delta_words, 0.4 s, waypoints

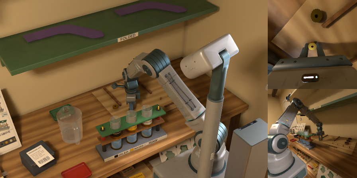R -27 1305 1565, 0 100 1, 4 -1 100, 27. Base. Camera 1328, -1 60 80, 100 1 0

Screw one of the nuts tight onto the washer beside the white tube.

R up 23 near 2 tipaway 0 close 10 B500500500
